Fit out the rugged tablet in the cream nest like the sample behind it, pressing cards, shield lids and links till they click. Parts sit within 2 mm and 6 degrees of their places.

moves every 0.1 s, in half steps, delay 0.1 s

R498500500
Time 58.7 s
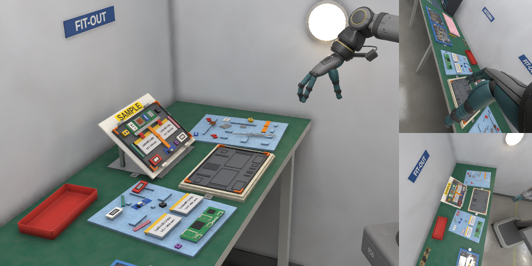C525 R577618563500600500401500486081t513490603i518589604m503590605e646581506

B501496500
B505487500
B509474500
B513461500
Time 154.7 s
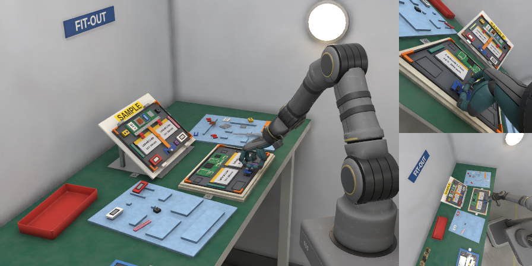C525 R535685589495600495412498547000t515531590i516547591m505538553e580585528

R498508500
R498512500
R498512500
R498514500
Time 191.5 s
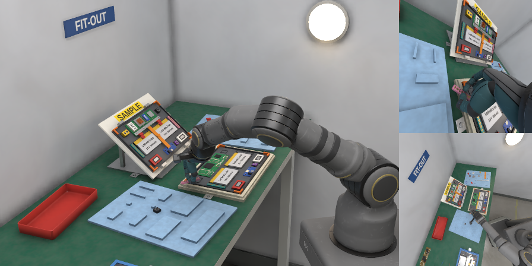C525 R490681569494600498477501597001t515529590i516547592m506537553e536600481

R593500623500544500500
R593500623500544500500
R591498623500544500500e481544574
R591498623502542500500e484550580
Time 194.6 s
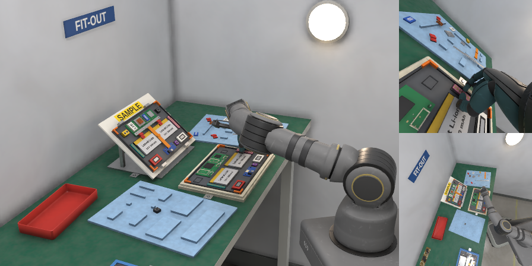C525 R532688624494600504550500587001t515529591i516547591m506538552e533625522

hold
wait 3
R498498498
R498496498502496500500
R498494498502490498500
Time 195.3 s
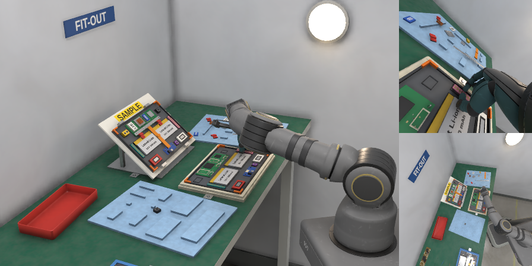C525 R532688624494600503550500587001t515529591i516547591m506538552e533625522

Rt501505497
R498498500500492500500
R500504500
R500508500
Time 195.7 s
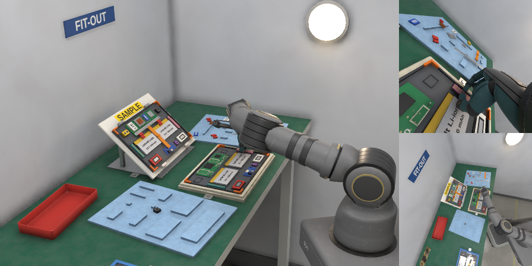C525 R532687624494600504546499589001t515529591i516547592m506538552e533623521

R500508500
hold
R500498500
hold
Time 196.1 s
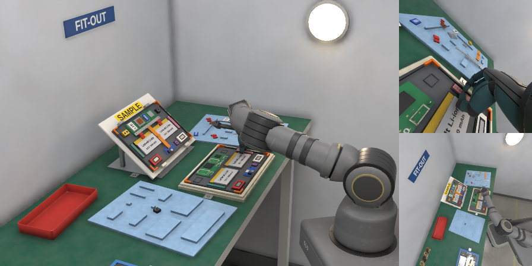C525 R532688624493600504545500589001t516529591i516547591m506538552e533623522

hold
hold
R498500498
hold
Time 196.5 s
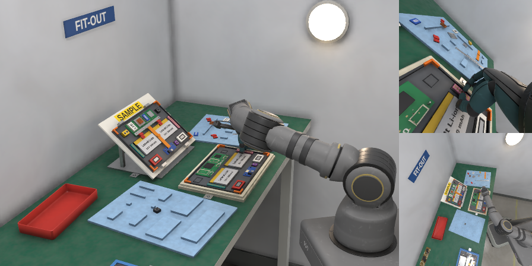C525 R532688624494600503545500589001t516529591i516547592m506538552e533623522

Rt500503499i500498499
R498498500t501500500i500499500
R498496500t500499500i500501500
Rt500498500i500502500
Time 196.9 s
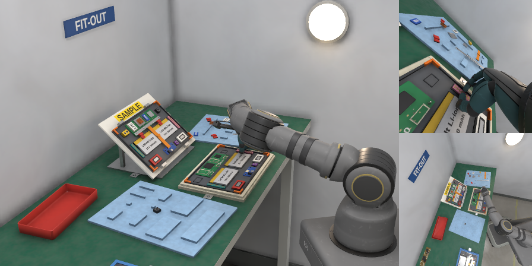C525 R532688624494600503545500589001t516529591i516547592m506538552e533623521

R500494500t500497500i500503500
R500490500t499499500i499503500m500499504
R500484500m500498506
R500478498t499501500m500499507
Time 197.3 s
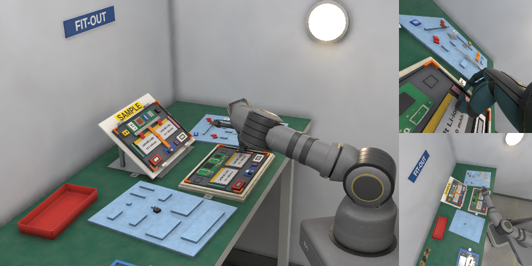C525 R532687624494600504545500589004t515527591i515550592m506537554e533623521

R500474498m500500506
R500476498
R500484500
Rm499500501
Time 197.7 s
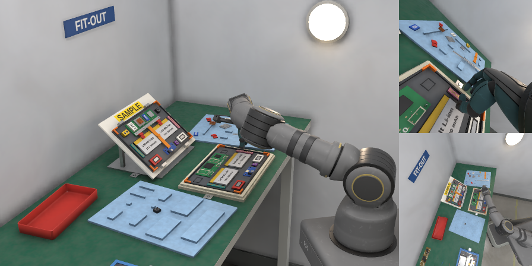C525 R532683624493600504545500589004t515527591i515551592m506537561e533621521

R498496500
Rm500500501
Rm500500501
hold
R500500500 B499497500
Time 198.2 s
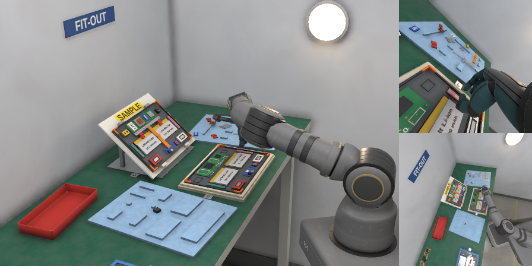C525 R532682624494600504545500589004t515528591i515551592m505537562e533620521

B495488500
B489476500
B483464500
B478454500
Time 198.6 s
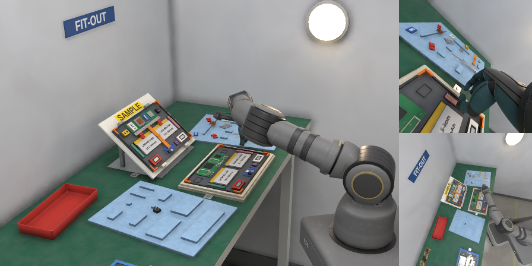C525 R533682629494600504545499589004t515528591i515551592m505537562e535620526

B476447500
B475444500
B475444500
B476448500
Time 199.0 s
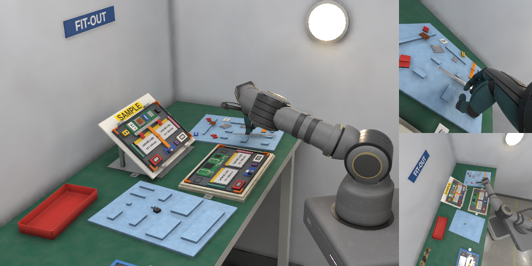C525 R540682652494600504545500589004t515528591i515551592m505537562e541620549

B479455500
B483464500
B489476500
B495489500
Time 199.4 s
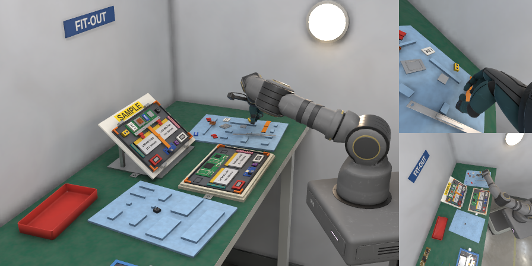C525 R546682673493600503545500589004t515528591i515551592m505537562e547620570

hold
hold
hold
hold
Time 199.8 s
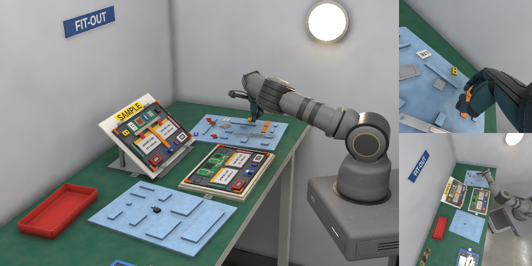C525 R547682675494600504545500589004t515528591i515551592m505537562e548620572

hold
hold
R508498502500496500500t500499500i500501500
R517498506500492500500
R531498510500486500500
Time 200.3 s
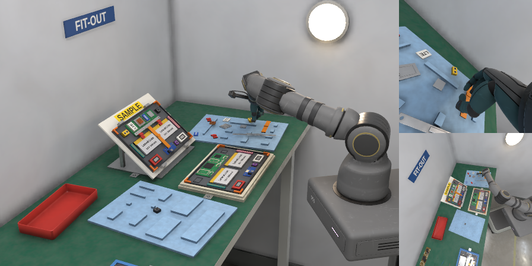C525 R548682676493600503544500590004t515527591i515551592m505537562e549619573

R538500514500484500500
R536508513498484500500
R530516512498486500500
R521520508500490500500
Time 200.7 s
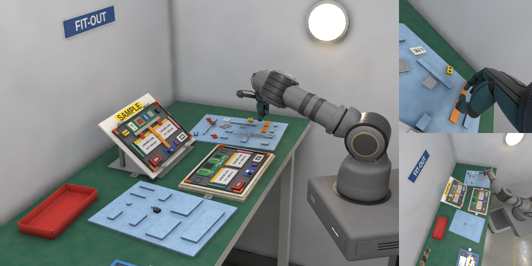C525 R553682678493600502536500593005t514527591i515552592m505537562e551616575

R513518505500494500500
R506514501500496500500
R504508501
R502504500
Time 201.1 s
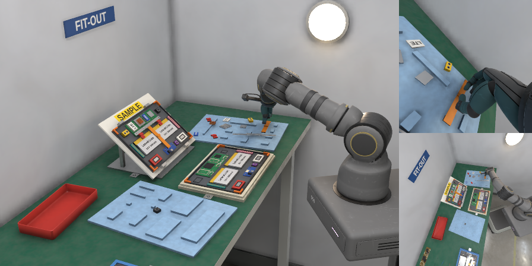C525 R556686679493600502531501595005t514527591i515552592m505537562e553615578

hold
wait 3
R498500498
hold
hold
